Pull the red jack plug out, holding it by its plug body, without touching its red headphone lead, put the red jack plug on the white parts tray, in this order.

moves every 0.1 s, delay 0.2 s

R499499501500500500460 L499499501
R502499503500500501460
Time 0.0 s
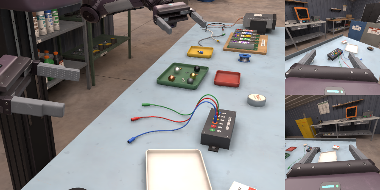C525 R473552367599516500499507400110e354547424 L536553486542526413409507459110e449557589

R506499506500501502460
R513499512500502504460
R521500519501502507460
R528500525501503509460
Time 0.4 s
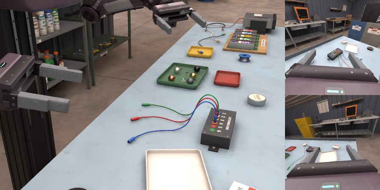C525 R475553369598518499497507400085e354547424 L535553486542526413409507459110e449557589

R534500529501504511460
R536501532501504512462
R537502533501504512500e526504474 L500500501
R537503533502504512500e534504471
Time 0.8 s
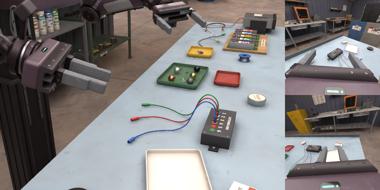C525 R489553380594533495491508401027e358548419 L536553486542526413409507459110e449557589

R536504532502504512500e542503469
R535506532501504513500e550505472
R535507532501504513500e560508480
R535508532502504512500e568509489
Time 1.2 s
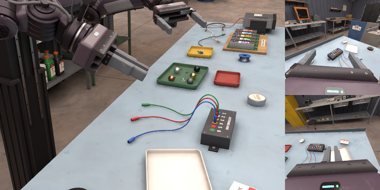C525 R505555394586550490484509402011e372550407 L536554486542526413409507459110e449557589

R535509532502503512500e572509499
R535510532501503512500e574507509
R535511532501504512500e572503518
R534514530502504513500e569499525
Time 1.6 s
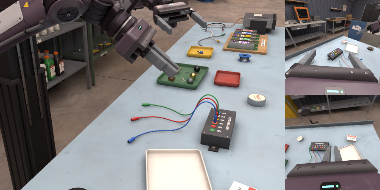C525 R521559408575565487477507403011e400553402 L536553486542526413409507459110e449557590

R532516528502503514500e565494530
R527516524502503514500e558491531
R522513519502503513500e547497546
R518514516503502513500e538498551
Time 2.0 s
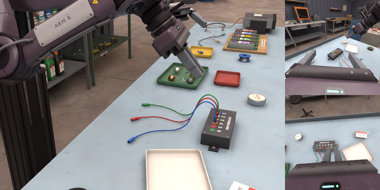C525 R536566420559579485470504405011e430553413 L536554486542526413409507459110e449556590

R517519517504502515500e532491537
R519522515504503515500e528483518
R518526513503502514500e524479502
R516528510503501511500
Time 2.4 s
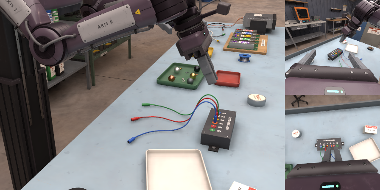C525 R546574428540591487467501406011e448550432 L536553487542526413409507459110e448556590

R513527506503501508500
R510526502503501505500
R506522499502501503500
R503517497501501502500
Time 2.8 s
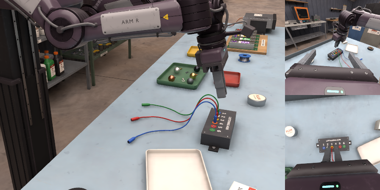C525 R553586433524597490465499406011e458541432 L536554486542526413409507459110e449557590

R502511497
R500507499
R499503499
hold
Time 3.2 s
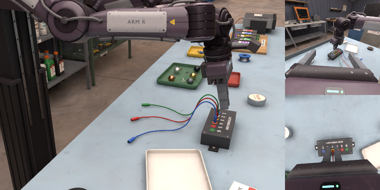C525 R555594433521597491464499407011e460537430 L536554487542526413409507459110e448557590

hold
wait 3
R497498499
R496498499
hold
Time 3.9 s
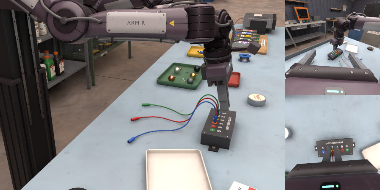C525 R556594433521597491464500407011e460537430 L536554487542526413409507459110e448557590

hold
hold
R498504501501499501500
R497508502502499502500
R496511502502500502500
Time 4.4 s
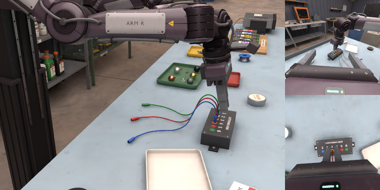C525 R555594433521597491464500407011e460538430 L536554487542526413409507459110e449557590

R496511502501500502500
R495510502
R494507501501500501500
R494505501501500502500
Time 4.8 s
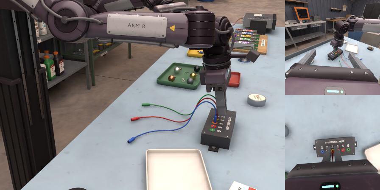C525 R554599433518598494465501406011e461537430 L536554487542526413409507459110e449557590

R495504501
R496502501
hold
R497500500
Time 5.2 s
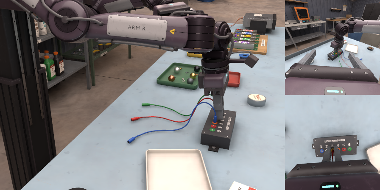C525 R553601434516599495465501406011e460537431 L536554487542526413409507459110e448557590

hold
hold
hold
R498499500500500500489
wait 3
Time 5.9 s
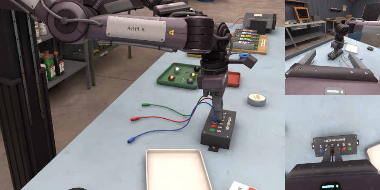C525 R552602434516599495465500406010e460538431 L536554487542526413409507459110e448557590

hold
hold
hold
hold
R498498500
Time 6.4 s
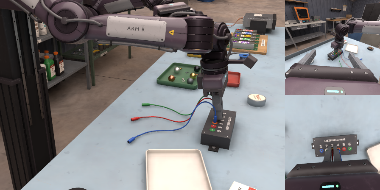C525 R552602434516599494465500406006e460538431 L536554487542526413409507459110e448557590

R498496500
R498494500
R498492500
R498490500
R498489500
R498489499
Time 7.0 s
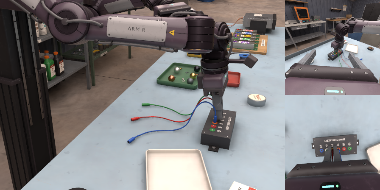C525 R552601434515599495465500406006e460538431 L536554486542526413409507459110e448557590

R498490499
R498491499
R498492500
R498495500
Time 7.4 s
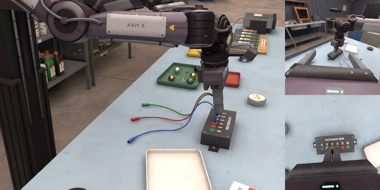C525 R552597434516599495465500406006e461537431 L536553487542526413409507459110e448556590

hold
hold
hold
hold
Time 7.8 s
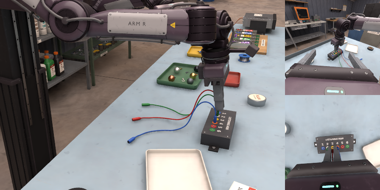C525 R552595434516599495465500406006e461537431 L536554487542526413409507459110e449557590

hold
hold
Re497505504
Re494511508
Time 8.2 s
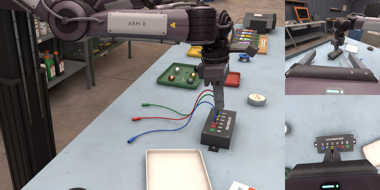C525 R552595434516599495465500406006e461537431 L536554487542526413409507459110e449557590

Re493513509
Re493512509
Re493510509
Re494508508
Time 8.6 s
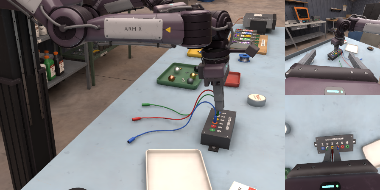C525 R552595434516599495465501406006e459541434 L536554487542526413409507459110e448557590

Re495507507
Re495506506
Re496505506
R498497500
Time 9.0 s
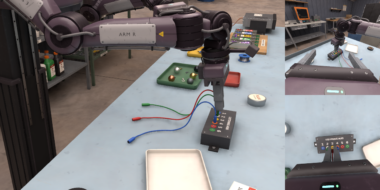C525 R552595434516599495465501406006e455546438 L536554487542526413409507459110e449557590

R498494500
R497488500500499499500
R494481501499499498500
R488476503499498496500
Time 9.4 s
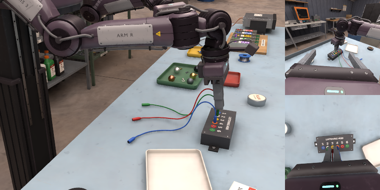C525 R552594434516599495465500406006e454547440 L536554487542526413409507459110e449557590

R479473504498497494500
R472476502497499493500
R467481498496504491500
R467487493497509491500
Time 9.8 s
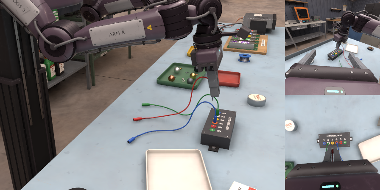C525 R547584435522597493468501405006e448553443 L536554487541526413409507459110e449557590

R471493488497513493500
R477497485497516494500
R481499485497516495500
R483500484497517497500e483502475
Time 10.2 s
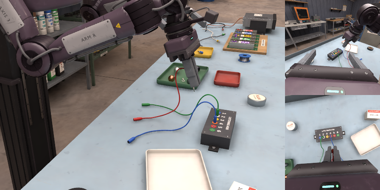C525 R534578433533593485457501410006e434562441 L536553487541526413409507459110e449557590

R484501483498517497500
R485502482498517498500
R485503480499518499500
R486504478500518500500
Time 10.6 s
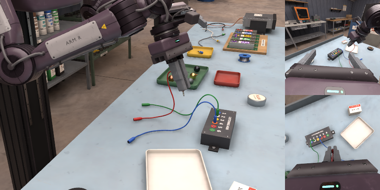C525 R527578426534590472436500424006e426563430 L536554487542526413409507459110e449557590

R486505477500517501500
R486506475501517503500
R487508473504517505500
R487511470506516506500
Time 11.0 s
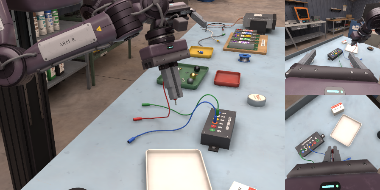C525 R521580417525590464417500444006e423562424 L536554487542526413409507459110e449557590

R488514468507514506500
R489518467508512506500
R491521468509510506500
R493523472507507505500
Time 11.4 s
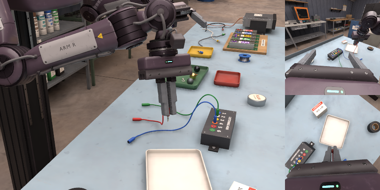C525 R516585403508594467406496465006e425561425 L536554487542526413409507459110e449557590

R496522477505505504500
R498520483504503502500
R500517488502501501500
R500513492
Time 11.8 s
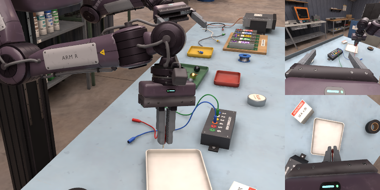C525 R514595391497597478403491476006e429560426 L536554486542526413409507459110e449557590

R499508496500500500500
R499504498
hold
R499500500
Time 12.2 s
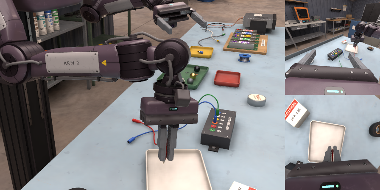C525 R514601387496598480403491477006e430559425 L536554486542526413409507459110e449557590

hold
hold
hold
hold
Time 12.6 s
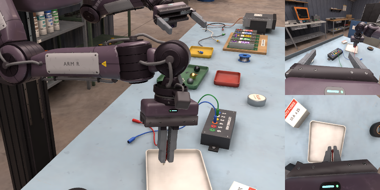C525 R514602387496598480403491477006e430559425 L536554486542526413409507459110e449557590

hold
hold
R500504500500500499500
R500508499500500499540
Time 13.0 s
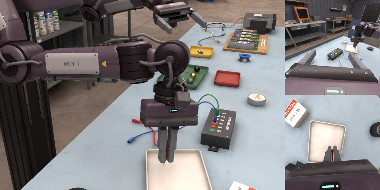C525 R514602387496598480403491477006e430559425 L536553486542526413409507459110e449557590

R499508498500500499540
R499506498499500500540
R499503498500500500540
R500500498500500500540
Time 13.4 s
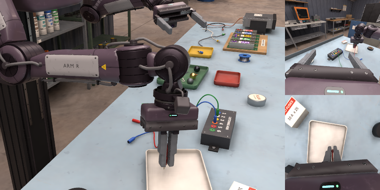C525 R514605387497598480403492477006e430560425 L536554486542526413409507459110e449557590

R500498498500500500540
R500498497500500500527
R500498496
R500498495
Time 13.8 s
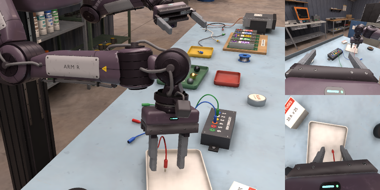C525 R515605385496598480403491477065e431559424 L536553486542526413409507459110e449557590

R500496493
R500493491
R501487491499500499500
R501479491498500499500
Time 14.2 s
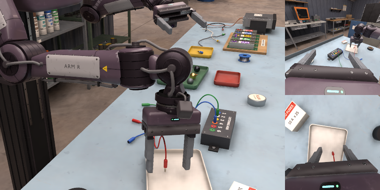C525 R515604383496598480403491477070e432558423 L536553486542526413409507459110e449557590

R501468493496500499500
R500460496494500498500
R498457501491500498500
R497458504490499498500
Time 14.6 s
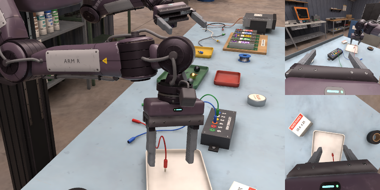C525 R516596379497597477403492477070e433557421 L536554486542526413409507459110e449557590

R498466506490499498500
R498476506491499498500e495495487
R498487504
hold
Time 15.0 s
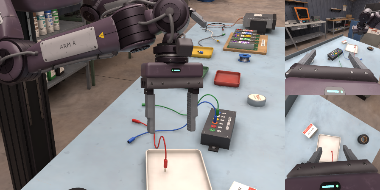C525 R516578381501593463403492477070e431556417 L536553486542526413409507459110e449557590

hold
hold
hold
hold
